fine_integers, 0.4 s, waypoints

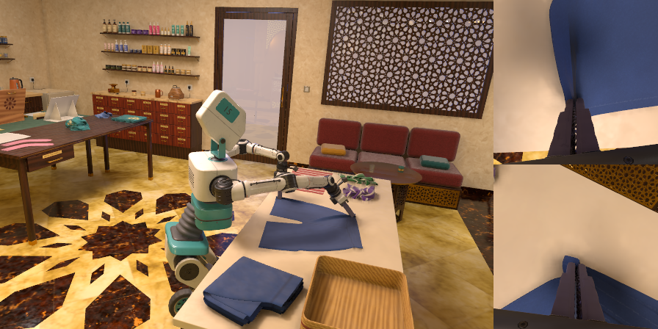R 805 -167 23, 65 -9 -76, -15 -99 -1, 4. L 501 146 21, 0 -1 -100, -51 -86 1, 3. Base. Camera -348 -1710 857, 30 90 -30, 95 -30 5
80465,-16748,2276,28968,-2216,10758,402,50120,14597,2073,30257,-8222,-25,277,0,0,0

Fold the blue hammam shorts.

80218,-17052,5222,29302,-2719,10845,509,49858,13800,7151,30141,-8189,-145,439,0,3,-2
